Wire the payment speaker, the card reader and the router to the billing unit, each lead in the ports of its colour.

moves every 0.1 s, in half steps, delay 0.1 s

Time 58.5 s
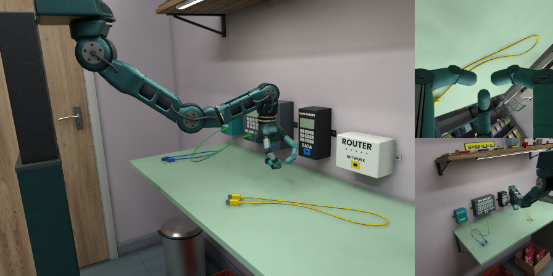C512 R557580497522579443535439429023t500480637i517510637m483510637e486538510

R475508491510536514500
R475508491510536514500
R473506490509536515500
R473506490509536515500
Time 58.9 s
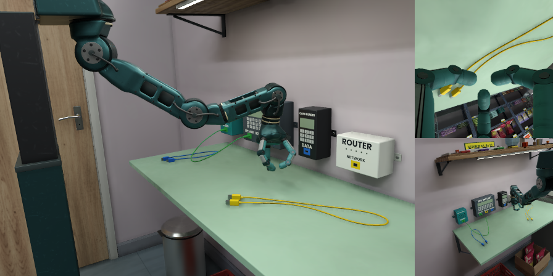C512 R551582496499584446520447417023t500480637i517510637m483510637e489534507

R471506489509536515500
R470504488509536515500
R469504490509536515500
R469504490509536515500
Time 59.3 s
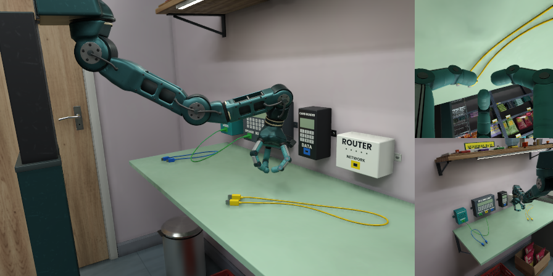C512 R544583494476586455503454411023t500480637i517510637m483510637e492531503

R469504490509536515500
R468502487511534516500
R468502487511534516500
R468504487511536516500
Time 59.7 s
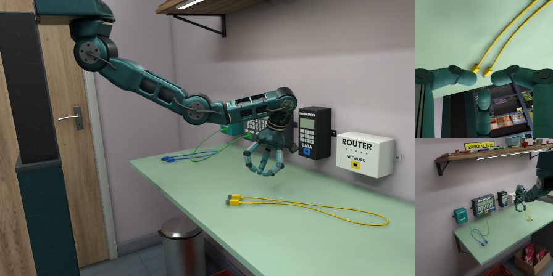C512 R537583492457585470485461409023t500480637i517510637m483510637e493530498

R467504489511536516500
R467504489508534517500
R468504487508534517500
R470502488510534518500
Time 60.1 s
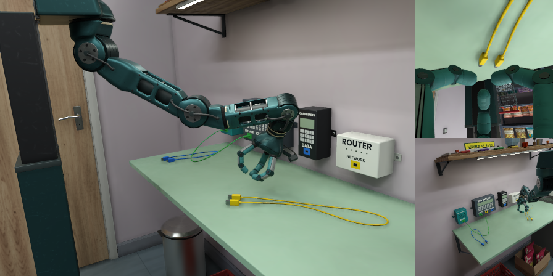C512 R529584491442581489466464413023t500480637i517510637m483510637e492531491

R471502489511532516500
R471504489509530515500
R475508491507524511500
R478512493506520506500
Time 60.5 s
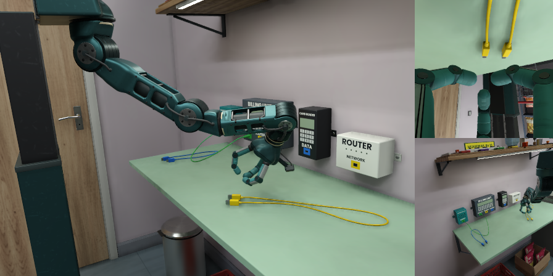C512 R523585489433574509451465420023t500480637i517510637m483510637e489532485

R483516497501512498500
R488516497499506494500
R494510499
hold
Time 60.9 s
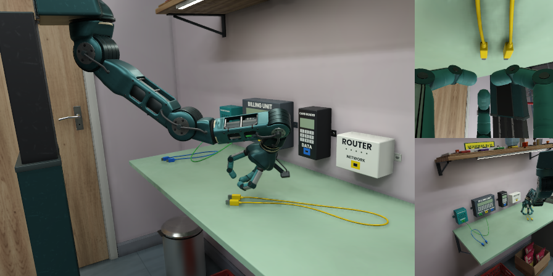C512 R520588488435574515445467424023t500480637i517510637m483510637e484538483

hold
hold
R497520501
R495538504
R493546503
